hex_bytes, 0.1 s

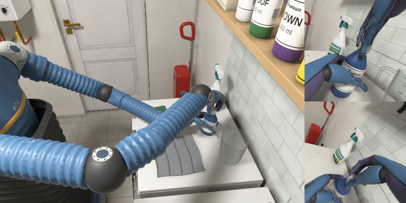R 264 735 790, 14 98 16, 70 -21 69, 29, tips 14 19 146, 24 59 142, 6 68 143, -11 60 138. L 287 833 766, 87 32 -37, -43 14 -89, 38, tips 15 -14 146, 23 -68 141, 6 -66 142, -11 -73 137. Camera 899, -2 65 76, 100 3 0

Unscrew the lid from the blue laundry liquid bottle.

800800800800800800B567FF7D88037FF82C80880082D8078008347FF800800800800800800CBA800800800800800800800800800800800800
